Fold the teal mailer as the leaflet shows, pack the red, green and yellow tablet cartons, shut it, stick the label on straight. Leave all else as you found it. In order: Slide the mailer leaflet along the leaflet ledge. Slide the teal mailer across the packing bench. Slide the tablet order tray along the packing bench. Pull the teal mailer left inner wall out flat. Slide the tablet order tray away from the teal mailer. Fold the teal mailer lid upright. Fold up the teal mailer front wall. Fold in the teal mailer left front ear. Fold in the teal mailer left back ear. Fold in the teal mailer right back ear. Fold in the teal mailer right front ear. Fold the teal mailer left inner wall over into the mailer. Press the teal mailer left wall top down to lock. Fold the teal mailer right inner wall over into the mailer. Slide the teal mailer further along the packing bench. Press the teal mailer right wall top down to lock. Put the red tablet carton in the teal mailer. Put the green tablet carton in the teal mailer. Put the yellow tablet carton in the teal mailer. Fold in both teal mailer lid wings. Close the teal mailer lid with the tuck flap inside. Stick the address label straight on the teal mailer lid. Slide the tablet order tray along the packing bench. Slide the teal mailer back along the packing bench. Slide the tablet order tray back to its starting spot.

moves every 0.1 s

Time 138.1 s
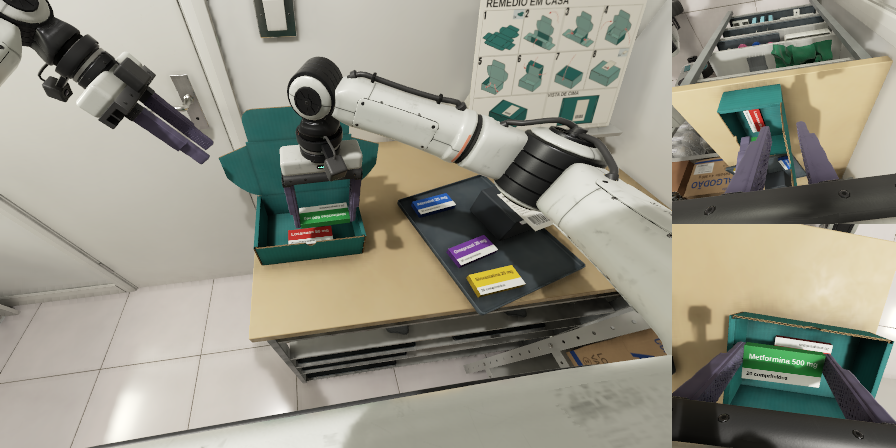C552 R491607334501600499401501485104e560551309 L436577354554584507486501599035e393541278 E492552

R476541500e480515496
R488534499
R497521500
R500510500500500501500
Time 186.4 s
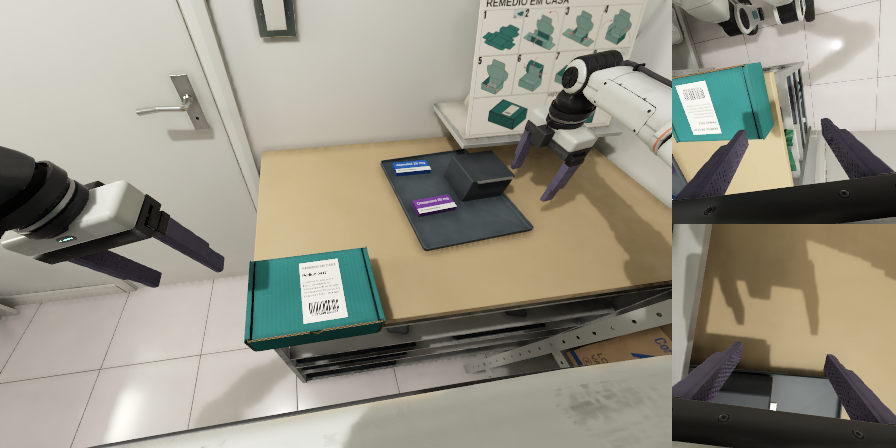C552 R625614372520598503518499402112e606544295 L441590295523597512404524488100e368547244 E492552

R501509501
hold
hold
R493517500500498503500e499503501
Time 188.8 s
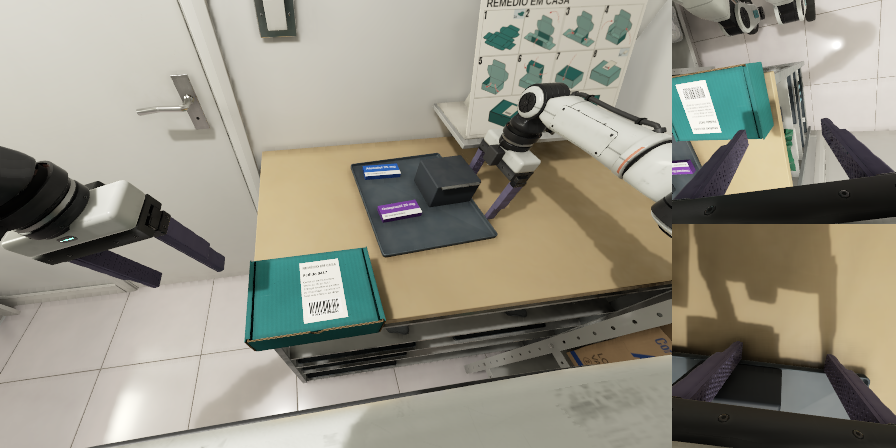C552 R594626368497600499518500402112e605551294 L441590295523597512404524487100e369547244 E492552

hold
R494500498500498501500
R488500497499495502500
R477499496499496504500
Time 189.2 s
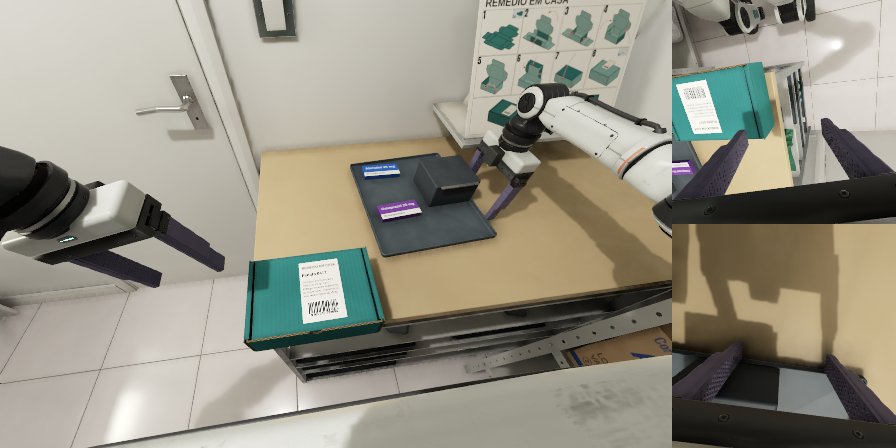C552 R593626367496600499520500402112e605551294 L441590295523597512404524487100e368547244 E492552

R463498496499496506500e498499501
R455498495499497505500
R460498495499499503500
R464500495500499503500
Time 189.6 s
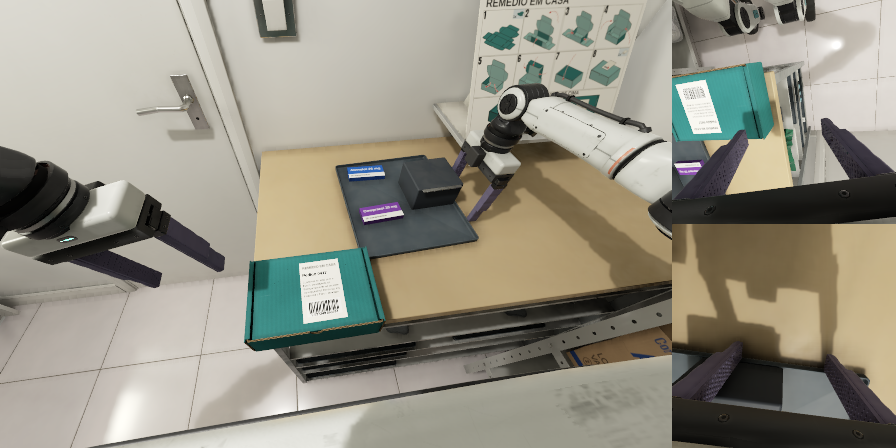C552 R581625366494600499518500402112e604551294 L441590295523597512404524487100e368547244 E492552

R464500497500500503500
R462499500499500503500
R461499505499501503500
R461499508500502502500
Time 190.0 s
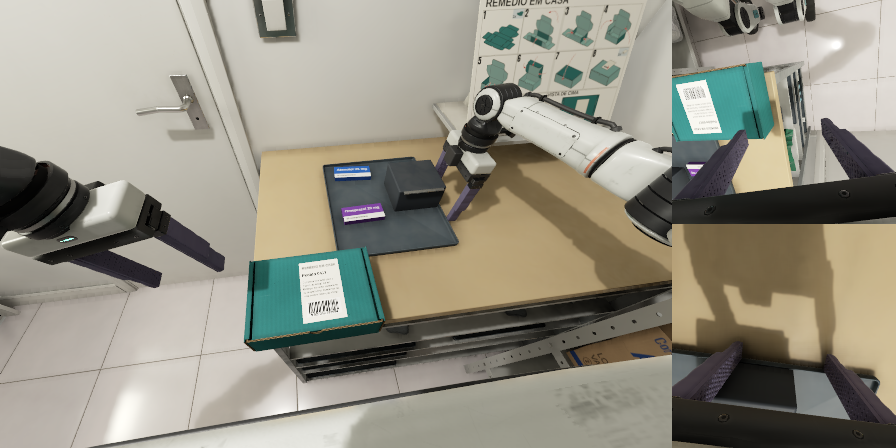C552 R569626367493600499513500401112e600552297 L441590295523597512404524487100e368547244 E492552

R462499508500502502500
R467499506500501503500
R476498505500501503500
R494497504
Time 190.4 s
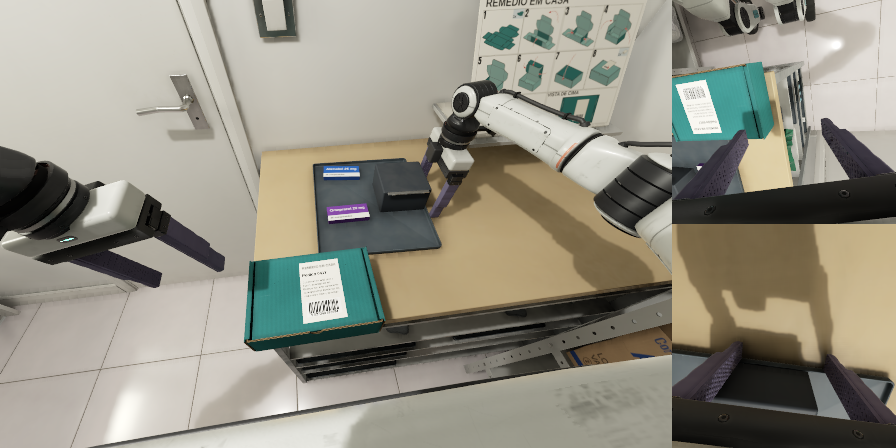C552 R560626370493600499510499400112e593553301 L441590295523597512404524487100e368547244 E492552

R509492503500501503500
R519475499
R524458493e524480491
R524452483
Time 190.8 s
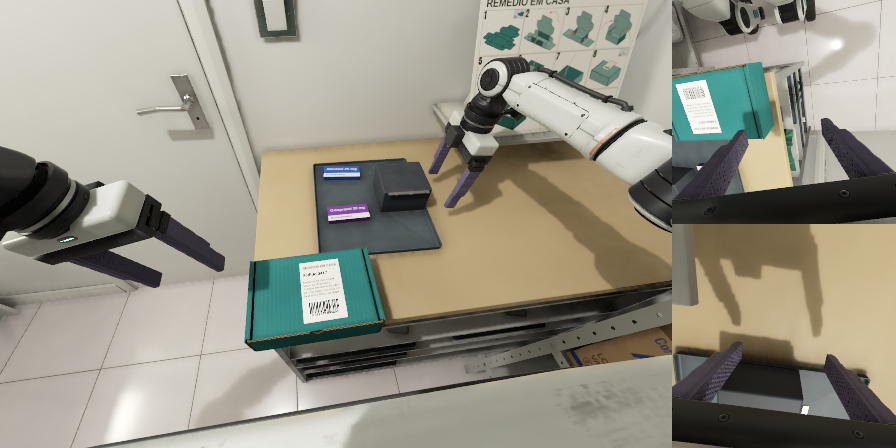C552 R568613368491600499509500400112e599549299 L441590295523597512404524487100e369547244 E492552

R523455474
R523458468
R521463466
R513477477
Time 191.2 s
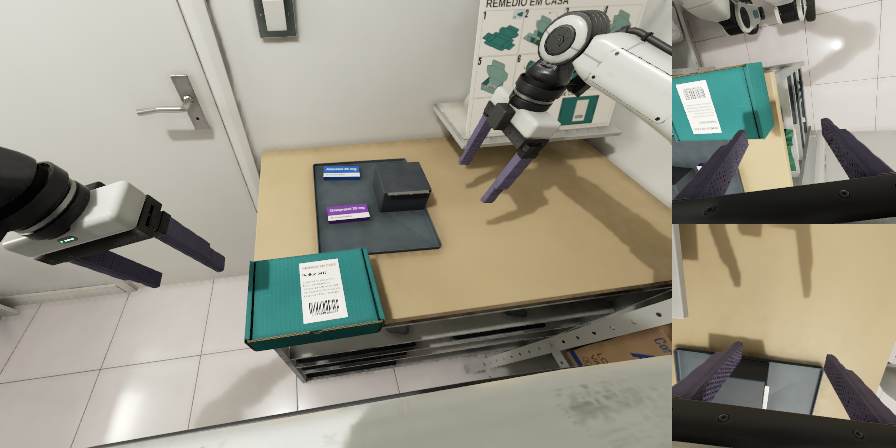C552 R577596355491600500509501400112e614542289 L441590295523597512404524487100e368547244 E492552

hold
hold
hold
hold
